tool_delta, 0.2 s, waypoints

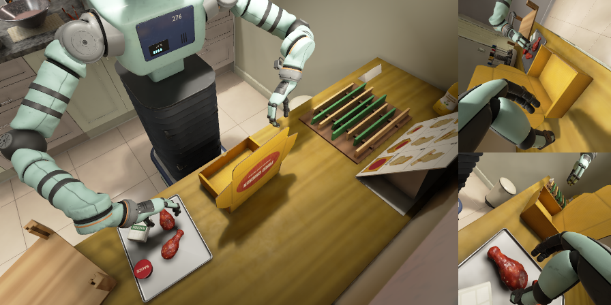R -203 649 236, 12 99 -5, 86 -7 51, 58, tips 13 4 104, 18 74 105, 3 75 105. L 142 551 510, 23 94 -25, 69 3 72, 40, tips 13 -13 104, 18 -65 105, 4 -65 106. Base. Camera 1445, -2 82 57, 100 3 0

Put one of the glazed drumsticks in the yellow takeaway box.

R502500520500500500501t500500500i500500500m500500500 L500500500500500500499t499500500i500500500m500500500 B500500500
